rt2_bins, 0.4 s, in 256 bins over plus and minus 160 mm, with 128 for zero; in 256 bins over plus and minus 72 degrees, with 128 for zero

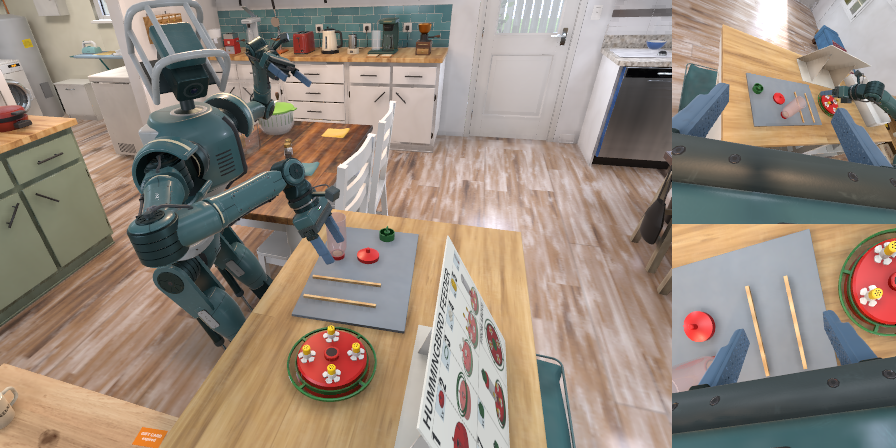R 449 -304 170, 46 -10 -88, -19 -98 1, 80. L 293 244 439, 71 -59 -38, -49 -80 34, 110. Base. Camera 542 -1076 718, -9 84 -53, 100 8 -4

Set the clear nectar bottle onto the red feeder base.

0 125 200 147 128 130 146 70 128 128 128 128 128 128 0 128 128 128
